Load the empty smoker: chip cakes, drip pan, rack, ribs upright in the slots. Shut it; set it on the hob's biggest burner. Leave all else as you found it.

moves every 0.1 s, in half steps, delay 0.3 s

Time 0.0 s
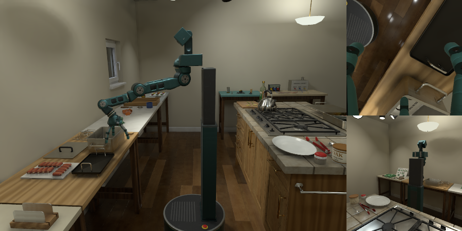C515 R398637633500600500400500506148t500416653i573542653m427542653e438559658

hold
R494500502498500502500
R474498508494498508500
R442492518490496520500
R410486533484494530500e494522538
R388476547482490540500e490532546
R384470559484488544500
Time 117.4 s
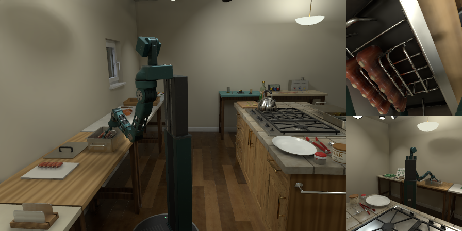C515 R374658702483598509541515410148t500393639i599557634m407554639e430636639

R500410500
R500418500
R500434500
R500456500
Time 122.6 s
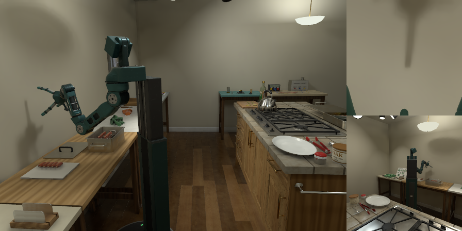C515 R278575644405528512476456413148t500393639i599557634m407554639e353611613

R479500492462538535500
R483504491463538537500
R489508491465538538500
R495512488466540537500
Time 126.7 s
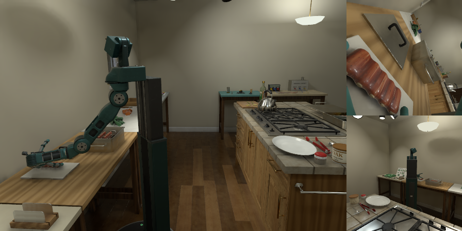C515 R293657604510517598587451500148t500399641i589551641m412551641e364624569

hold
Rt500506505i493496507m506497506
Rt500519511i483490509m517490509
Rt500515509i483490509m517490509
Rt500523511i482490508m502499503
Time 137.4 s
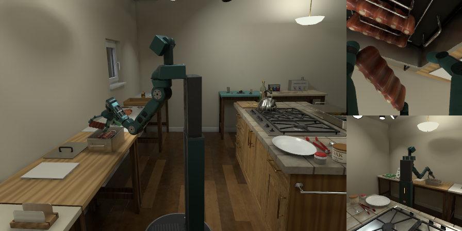C515 R358633685448585496487487402141t500410651i545526653m419547646e431624645

R571500537520458468500
R562498534516464473500
R546496527513472480500
R531496518509482487500
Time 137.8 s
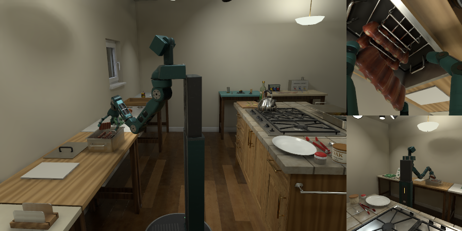C515 R375634692473596495519501402141t500410651i545526653m419547646e434624650

R515498509505490492500
hold
R500498500
hold
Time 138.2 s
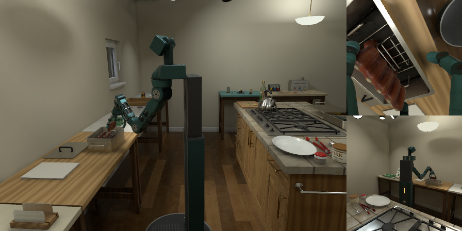C515 R385634698488599501540505408141t500410651i545526653m419547646e436624653

R500500500501500502500
R501512502504500507500
R501526502508500512500
R501546502506502510500
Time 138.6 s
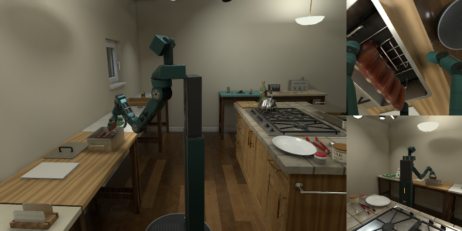C515 R386634699490599501541505409141t500410651i545526653m419547646e436624653

R500558500506502506500
R500556500
R499546498
R500538500
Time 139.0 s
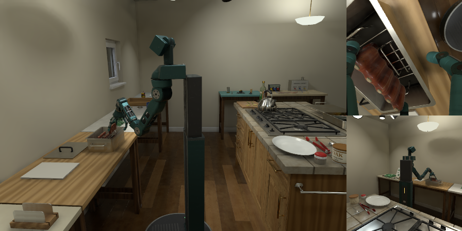C515 R386641699484599505540511409141t500410651i545526653m419547646e441629650

R500534500
R500530500
R500530500
R500528500
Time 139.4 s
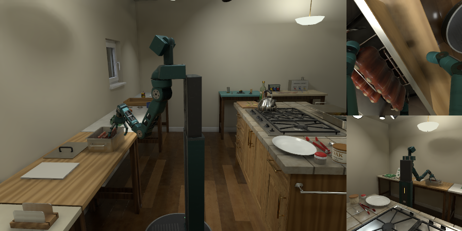C515 R386651699484599506540512409141t500410651i545526653m419547646e445633646

R500524500
R502514499
hold
hold
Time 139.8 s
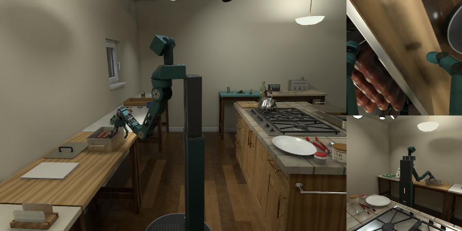C515 R386657699484599506540512409141t500410651i545526653m419547646e447634644

Rt500493496m494503496
R500500500t500480487m488507492
Rt500477483m488507492
Rt500480484m491505494
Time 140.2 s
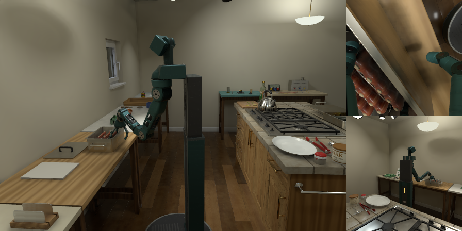C515 R386659699484599506540512409141t500410651i545526653m419547646e448635643

Rt500495495i500500499m494503496
Rt500504503m498501499
Rt500507506m500500501
Rt500506504m502499502
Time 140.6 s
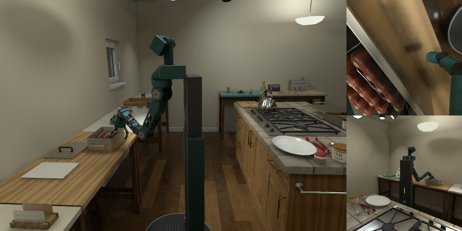C515 R386659699484598506540513409148t500385633i545526653m407554638e448635643

Rt500503502
hold
hold
R500480500
R500456500
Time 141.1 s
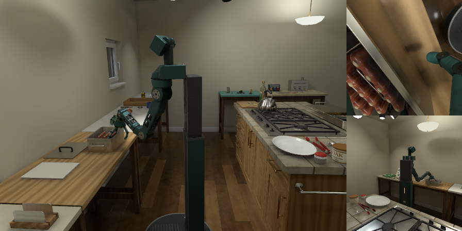C515 R386659699484598506540512409148t500392639i545526652m407554639e448635643

R500428500
R500414500
R500408500
R500414500
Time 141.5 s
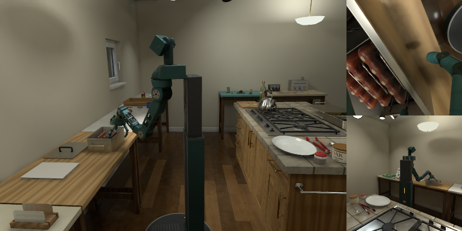C515 R386653699484598506540512409148t500393639i545526652m407554639e447634644

R500434500
R500454500
R500476500
hold
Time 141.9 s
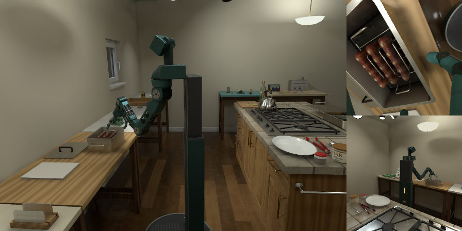C515 R386635699483598507540513409148t500393639i545526652m407554639e440628650

hold
hold
Rt500514509i512507500m505497504
Rt500517511i516509499
Rt500520512i518510498
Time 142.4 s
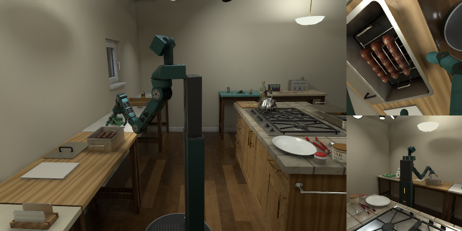C515 R386630699484598506540512409148t500393639i545526652m407554639e437625652

Rt500526511i517510496
Rt500526510i513508497
Rt500527507i510506497
Rt500528504i508504498
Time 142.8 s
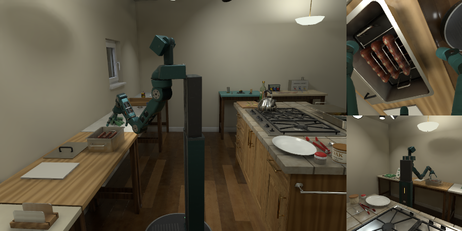C515 R386630699484598506540512409148t500412651i562536651m411551642e437625652

Rt500529502i507504499
Rt500529499i506503499
Rt500529496i506503498
Rt500529493i507504497
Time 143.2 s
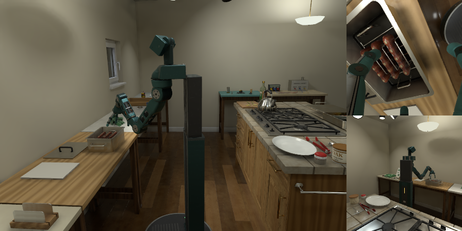C515 R386631699484598506540512409144t500449661i575544648m411551643e437625652

Rt500528490i506504497
Rt500527487i506503497 B501500499
Rt500521487 B506500492
Rt500515488 B517500479
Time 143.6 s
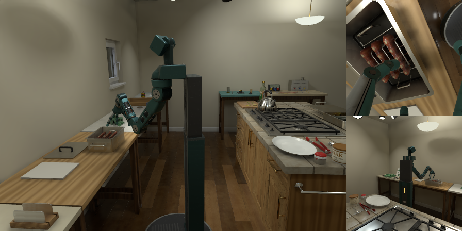C515 R386631699484598506540512409125t500486656i584548646m411551643e437625652

Rt500510489 B530499463
R494504502t500507489 B543498449
R492506503499500498500t500504492 B552497438
Rt500502495 B558496431
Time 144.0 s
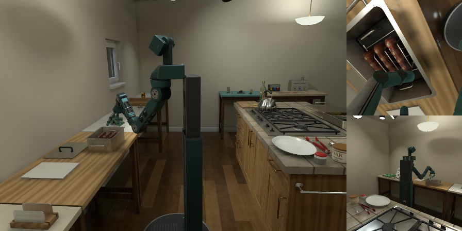C515 R386630703484598507537513408128t500513640i588551643m411551643e435625654

B562496426
R503498503 B563496425
B561496428
B556496433
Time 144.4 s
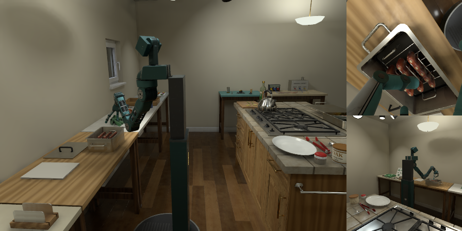C515 R380631723486599510519512403131t500518630i588551643m411551643e422625665

B548497443
B538498455
B527499469
R505498496 B515499484
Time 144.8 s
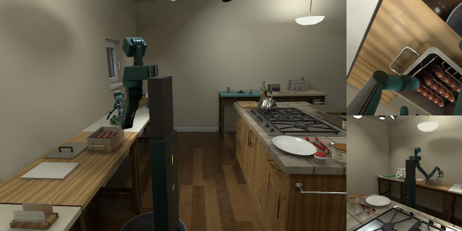C515 R379631747488599512499512401132t500519629i588551643m412551643e408625681

R501498494
hold
hold
hold
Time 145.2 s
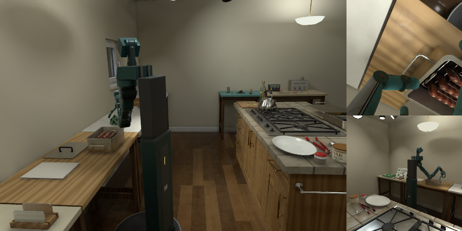C515 R380631756489599513491512401132t500519629i588551643m412551643e402625690

hold
hold
hold
hold
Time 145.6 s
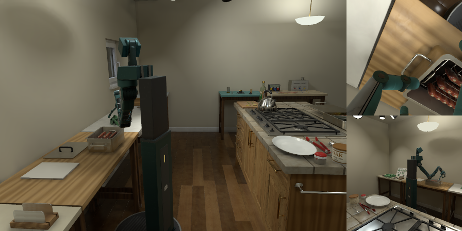C515 R380630755489599513491512401132t500519629i588551643m412551643e402625690

B500500500 E503501
E521504
E551509
E584514
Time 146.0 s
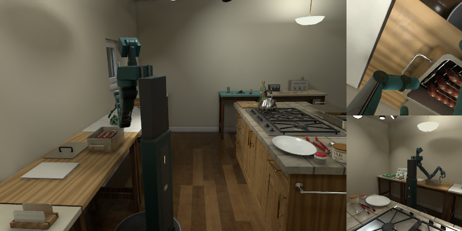C515 R380631755489599513491512401132t500519629i588551643m412551643e402625690

E606518
E610519
E593516
E561510
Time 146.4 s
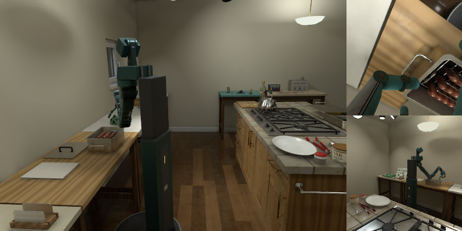C515 R380631755489599513491512401132t500519629i588551643m412551643e402625690

hold
hold
hold
hold
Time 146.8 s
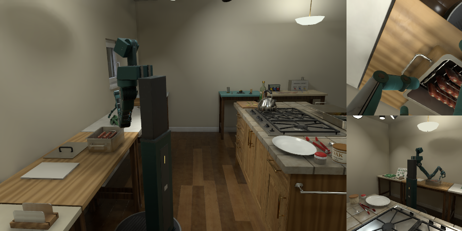C515 R380631755489599513491512401132t500519629i588551643m412551643e402625690

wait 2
R497478499
R492456497
R468442494497500499500
R440448488495500498500
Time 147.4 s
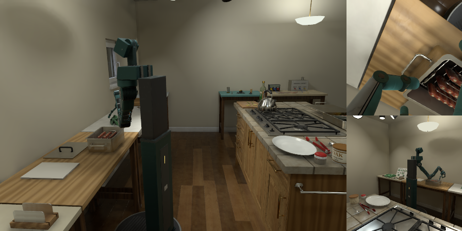C515 R380631755489599513491512401132t500519629i588551643m412551643e402625690

R408478477493498499500
R388514469492498497500
R383536458492500497500
R385540453492502497500
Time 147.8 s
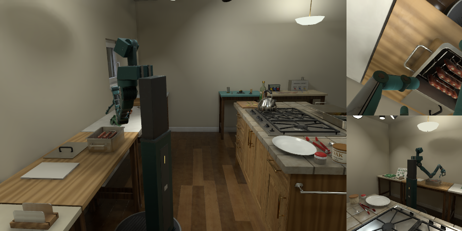C515 R374621754489599511491510401132t500519629i588551643m412551643e395618695

R391540447490502498500
R395540443490500498500
R398540435492500497500
R400540430493502499500
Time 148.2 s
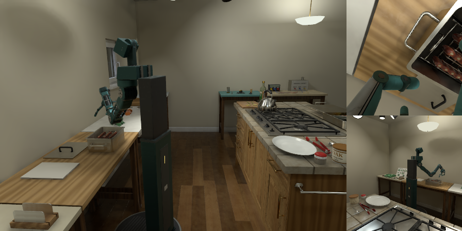C515 R350626746491599505491505400132t500519629i588551643m412551643e383616689

R404540425491502500500
R410540420490502498500
R414540413490502498500
R419540411490502498500
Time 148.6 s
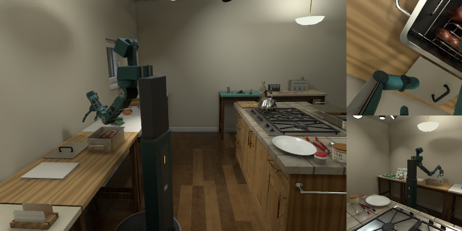C515 R329634732493600499490498400132t500519629i588551643m412551643e372614681

R427540404490500498500
R432540400490500498500
R439540396491500500500
R446540397491500500500
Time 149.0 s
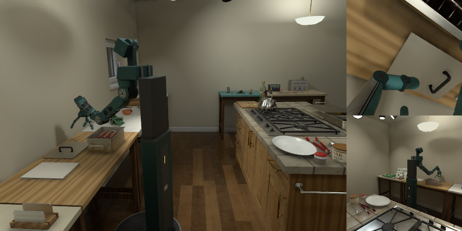C515 R311643715495600492489492401132t500519629i588551643m412551643e364612672

R459538404492500497500
R467532416492500497500
R477524436
R486516458496500500500
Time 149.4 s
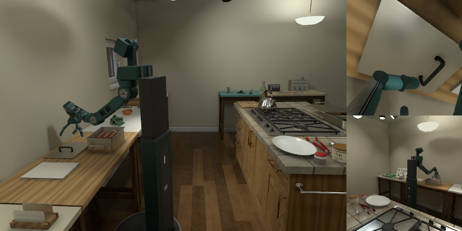C515 R298652693496599486489485402132t500519629i588551643m412551643e358610662

R494508479
hold
hold
hold
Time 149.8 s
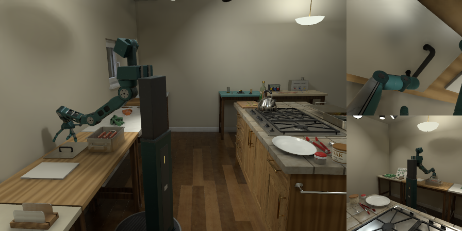C515 R292657679498598482488482402132t500519629i588551643m412551643e355608656

R502520499
R502540499
R500560500
R497566499
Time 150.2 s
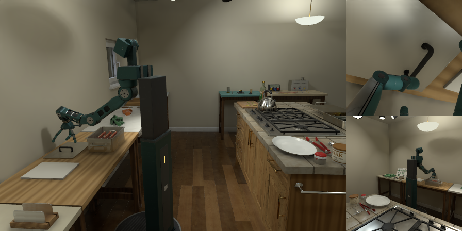C515 R292657678498598481488481402132t500519629i588551643m412551643e354608656

R499562494496500502500
R498550487492500502500
R498534479487500502500
R496520470484500504500
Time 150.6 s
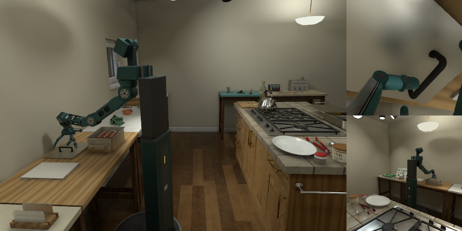C515 R292670678498598481488481403132t500519629i588551643m412551643e355609655

R495510464481500503500
R496506462481500503500
R495502460481500503500
R495502460479500504500
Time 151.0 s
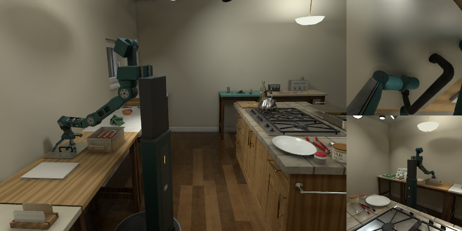C515 R292676672496596471489471405132t500519629i588551643m412551643e355609656

R496498462481500503500
R496498466485500501500
R496496466487498500500
R496496470489498501500
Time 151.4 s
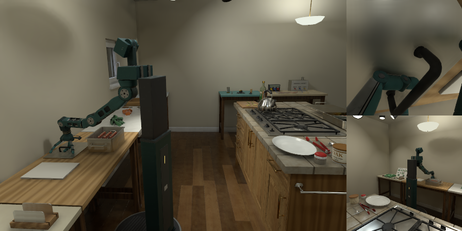C515 R290677663494591458490458410132t500519629i588551643m412551643e355610655

R498498483494500501500
R499500494
hold
hold
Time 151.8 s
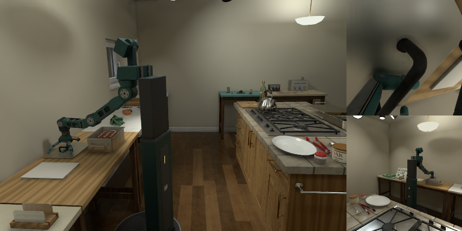C515 R290676657494587451491450414132t500519629i588551643m412551643e355609655

Rt500505493i495497504m505497504
Rt500511481i484490509m516491509
Rt500510483m516491509
hold
hold
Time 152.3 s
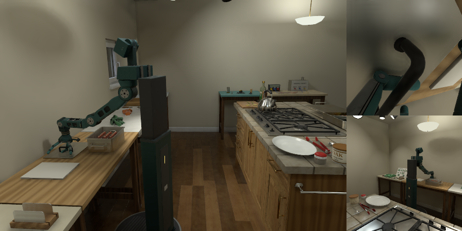C515 R290676657494587450490450414130t500522625i585549645m414550645e355609655

Rt500501500
Rt500499497
Rt500498498
Rt500495502
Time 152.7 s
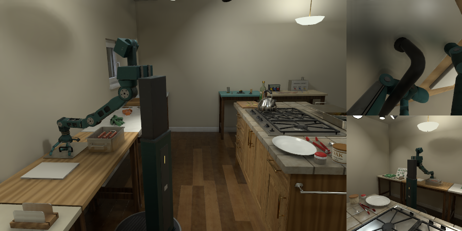C515 R290676657494587450490450414115t500531611i572542652m428542652e355609655

Rt500492504
Rt500496500
Rt500502493
R500498500t500505490
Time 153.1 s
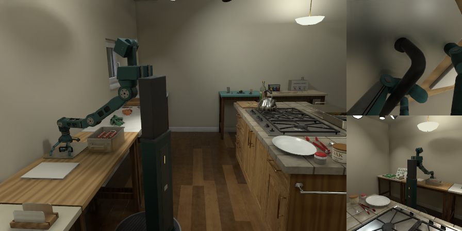C515 R290676657494586450490450414112t500526611i572541652m428542652e355609655

R501486502503500501500
R501474502506500499500
R501460502508500498500t500501495
R501454502509500500500t500500493
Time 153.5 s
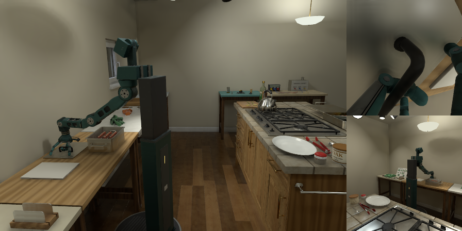C515 R290676657494587450490450414112t500527604i572541652m428542652e355609655

R501460502509500500500m501499501
R501468502506500499500t500500494i498499501m502499501
R499478503t500500494
Rt500499496i497498502m503498501
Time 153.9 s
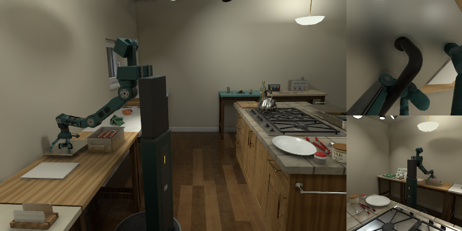C515 R290668657494589455490455411112t500527599i572542652m428542652e356611653

Rt500497499
Rt500496501m503498501
R502496499504500500500
R502490499e501494497
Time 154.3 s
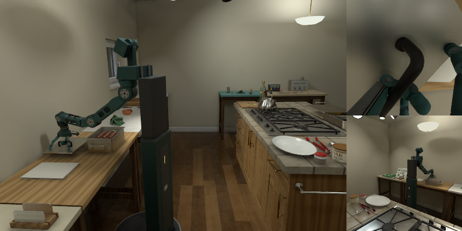C515 R290665658495590456490456411110t500525595i571541653m429541653e356611653

R500478500e499480498
R500464500e498464501
R500452500e498456501
R502440499e498454501
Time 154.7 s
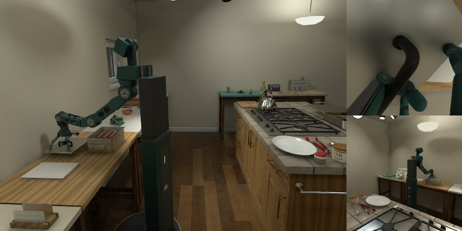C515 R290664657495590457490457411106t500521598i570541654m430541653e356611653

R502444499e498456501
R500452500e500456500
R501458502e500456500
R501454502e500456500
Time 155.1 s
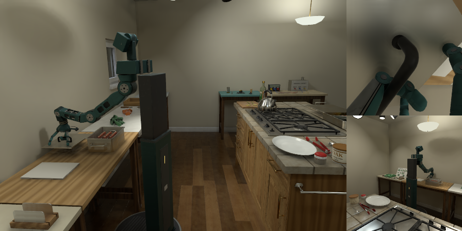C515 R290654657494590457490457411106t500521598i570540654m430540653e355602653

R503454501e500456500
R502454499e500454500
R500452500e499452498
R500450500e497452499
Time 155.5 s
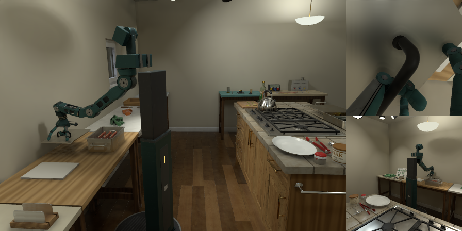C515 R290645658495590457490457411105t500521598i570540654m430540653e355593653

R500454500e500454500
R500462500e500456500
R502478499e500468500
Re500488500
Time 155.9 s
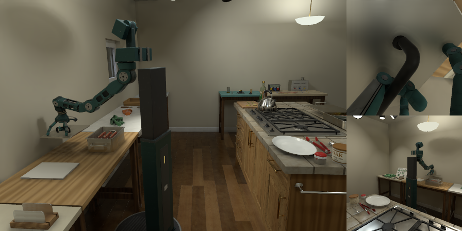C515 R290636657495590457490457411105t500521598i570540654m430540653e355583653

hold
hold
hold
R501494502
